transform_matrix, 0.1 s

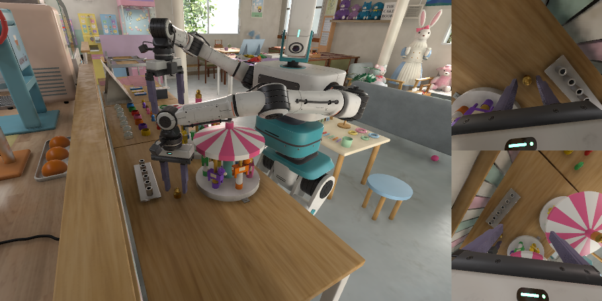R 490 -218 269, 0 0 -100, -93 -38 0, 128. L 575 -19 42, 0 0 -100, 69 -73 0, 51. Base. Camera 826 596 549, -53 -70 -48, -81 59 2
right matrix: 0.377 -0.926 -0.003 0.490 -0.926 -0.377 0.000 -0.218 -0.001 0.003 -1.000 0.269; gripper: 0.128
left matrix: 0.726 0.688 -0.003 0.575 0.688 -0.726 0.002 -0.019 -0.001 -0.003 -1.000 0.042; gripper: 0.051
base: 0.000 0.000 0.000

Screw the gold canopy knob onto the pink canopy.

left matrix: 0.726 0.687 -0.002 0.574 0.687 -0.726 0.001 -0.020 0.000 -0.002 -1.000 0.022
